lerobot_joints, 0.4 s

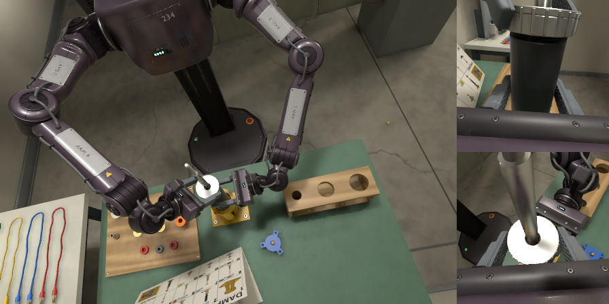R joints 105 20 -129 67 -28 68 -135, 547 -22 1020, -39 63 -67, 85 53 0, 70. L joints 64 30 -102 63 4 59 -119, 548 -24 929, -10 -99 -10, -100 10 0, 60. Torso joints 763. Base. Camera 816 133 1745, -44 -8 -89, 25 95 -21
{"right_j1.pos": 104.7, "right_j2.pos": 19.9, "right_j3.pos": -128.8, "right_j4.pos": 67.2, "right_j5.pos": -27.8, "right_j6.pos": 68.1, "right_j7.pos": -135.3, "right_grip.pos": 64, "left_j1.pos": 64.0, "left_j2.pos": 29.9, "left_j3.pos": -101.8, "left_j4.pos": 63.3, "left_j5.pos": 4.4, "left_j6.pos": 58.5, "left_j7.pos": -119.2, "left_grip.pos": 54, "t1.pos": 763.3, "forward.pos": 0.0, "left.pos": 0.0, "turn_left.pos": 0.0}

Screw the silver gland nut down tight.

{"right_j1.pos": 99.6, "right_j2.pos": 45.6, "right_j3.pos": -112.7, "right_j4.pos": 102.1, "right_j5.pos": -26.2, "right_j6.pos": 15.7, "right_j7.pos": -100.7, "right_grip.pos": 54, "left_j1.pos": 63.9, "left_j2.pos": 29.7, "left_j3.pos": -101.7, "left_j4.pos": 62.9, "left_j5.pos": 4.3, "left_j6.pos": 58.8, "left_j7.pos": -119.0, "left_grip.pos": 45, "t1.pos": 763.6, "forward.pos": 0.0, "left.pos": 0.2, "turn_left.pos": 0.0}
